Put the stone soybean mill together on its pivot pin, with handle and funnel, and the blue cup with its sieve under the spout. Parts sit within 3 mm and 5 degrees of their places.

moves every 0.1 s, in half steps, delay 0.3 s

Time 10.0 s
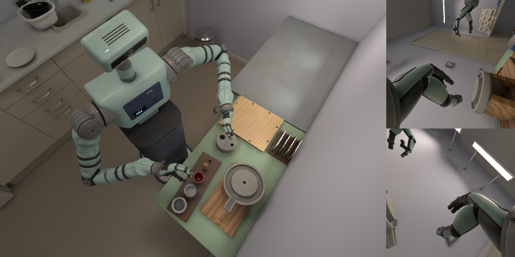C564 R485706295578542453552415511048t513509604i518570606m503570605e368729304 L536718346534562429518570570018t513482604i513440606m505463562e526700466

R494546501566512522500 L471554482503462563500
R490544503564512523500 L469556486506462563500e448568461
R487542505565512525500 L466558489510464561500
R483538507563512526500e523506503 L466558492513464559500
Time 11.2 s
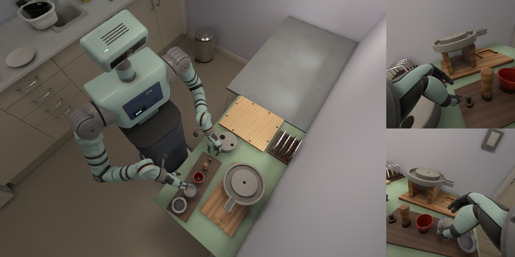C564 R477734300539587531567496426048t513509604i518570606m503570605e378733307 L516754339482587453409504542018t513482604i513440606m505463562e492737441

L499498503500500500500
hold
hold
hold
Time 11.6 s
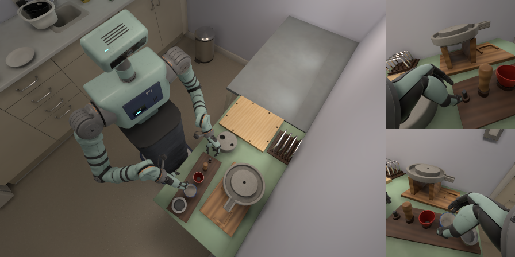C564 R476735300538586534567500425048t513509604i518570606m503570605e379733307 L515756339480587455409500541018t513482604i513440606m505463562e491738440

L498496501
hold
R499496503
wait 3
L498514492t500499500i500501500
L496528484500498500500t501489498i501511498m500500499
L493528483t500497500i500503500m499500500
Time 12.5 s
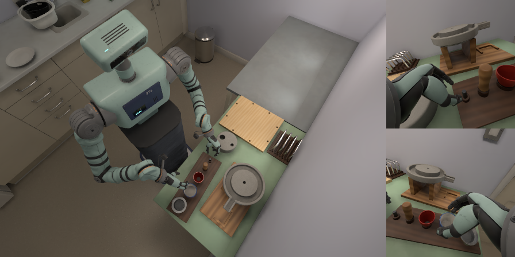C564 R476735300538586533567500425048t513509604i518570606m503570605e379733307 L515756339480587454409500541018t513482604i513440606m505463562e491738440

L492524486t500493499i500507499
L493522488t501482494i502518493m500500498e503502494
L495520491t500498500i500503500m501500500
L498510497t499507502i499492502m500500501
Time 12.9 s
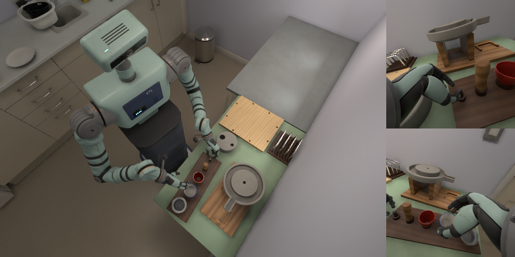C564 R477735300538586533567500425048t513509604i518570606m503570605e379733307 L514762335480587454408500540009t513476604i513446605m505463562e490738437

R498496501 Lt499512503i498487503
Lt500507501i499493501m500500501
Lt500502500i500498500
hold
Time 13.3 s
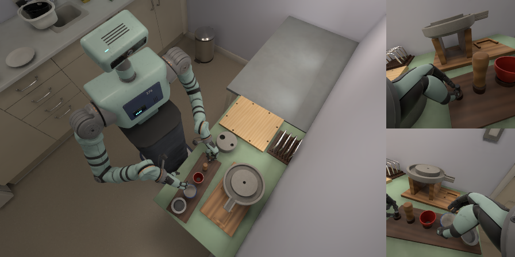C564 R477735301538586533567500425048t513509604i518570606m503570605e379733307 L514765334480587454408500540006t513474604i513447605m505463562e490739437

Lt500499500
L498496501
L498494501
hold
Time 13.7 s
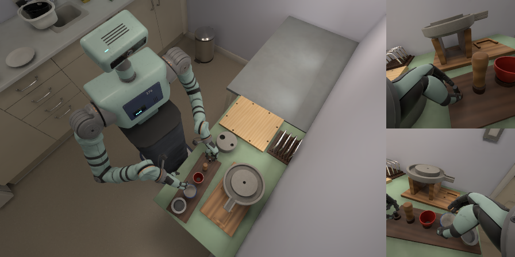C564 R476735300538586533567500425048t513509604i518570606m503570605e379733307 L514765334480587454408500540012t512478604i513444605m505463563e490739437

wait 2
L499498503t500495500i500504500
hold
Li500504500
Lt500496500i500504500
